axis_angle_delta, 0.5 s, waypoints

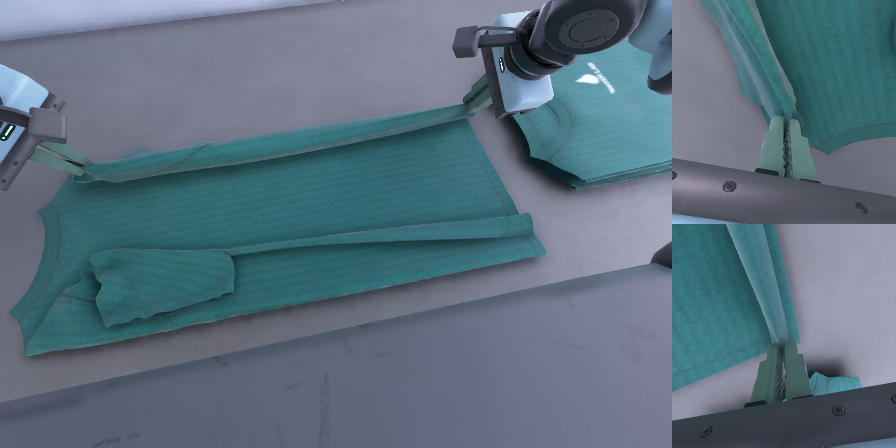R 557 -306 803, 41 0 -91, 91 0 41, 5. L 532 275 828, 31 1 -95, -78 57 -25, 4. Base. Head -12 63. Camera 220 -13 1139, 44 -9 -89, -20 -98 0

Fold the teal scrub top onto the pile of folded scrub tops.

right position: -2.7 -0.1 -2.0; rotation: -0.01 -1.00 -0.01 6.5; gripper: 0.7
left position: -4.1 -0.2 -3.5; rotation: -0.05 -1.00 -0.01 4.9; gripper: 0.1
base: -0.1 0.0 0.0
